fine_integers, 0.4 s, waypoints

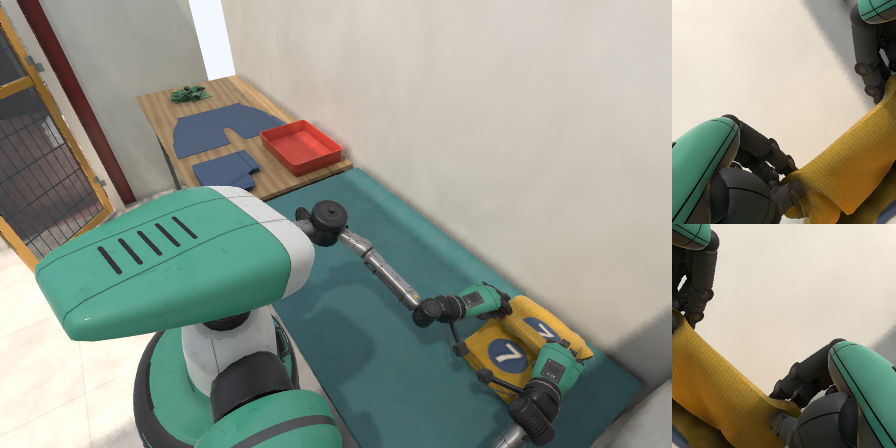R 678 -202 941, 67 23 -71, 64 32 70, 2, tips 14 44 122, 23 60 127, 2 60 128, -13 51 122, -27 51 109. L 662 -65 939, 70 -8 -71, -70 14 -70, 0, tips 20 -47 122, 24 -61 127, 4 -53 124, -12 -49 122, -28 -51 109. Base. Camera 73 -381 1717, 30 69 -66, 91 -42 -2
67839,-20220,94119,13683,21358,8218,167,1444,4370,12204,2308,6024,12704,228,6050,12796,-1266,5085,12234,-2714,5091,10942,66167,-6452,93895,-16160,19167,-7411,0,2027,-4657,12195,2396,-6115,12742,386,-5325,12423,-1229,-4913,12199,-2796,-5142,10935,0,0,0

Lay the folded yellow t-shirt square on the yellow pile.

64729,-20645,91596,13602,21237,8314,0,1931,7267,10624,1934,3484,11582,448,4520,12013,-1225,4894,12148,-2705,5090,10943,63107,-6836,91491,-16098,19083,-7510,0,1954,-7363,10685,1927,-3394,11571,486,-4611,12069,-1230,-4907,12200,-2789,-5138,10936,1,-10,-5
